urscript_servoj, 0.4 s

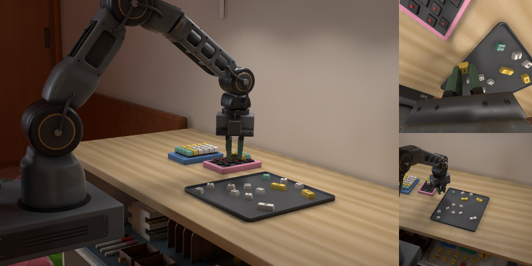R joints 7 27 101 0 52 -57, 516 -60 76, 0 0 -100, 76 -65 0, 17. Torso joints 375. Base. Camera -307 -1103 407, 55 81 -21, 83 -56 2
servoj([0.1291, 0.4655, 1.7681, -0.0062, 0.9092, -0.9929])
rq_move(210)
set_torso([0.375])
set_base([0.000, 0.000, 0.0000])

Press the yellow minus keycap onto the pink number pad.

servoj([0.0120, 0.6952, 1.3930, 0.0026, 1.0552, -1.4444])
rq_move(217)
set_base([0.000, 0.000, 0.0002])
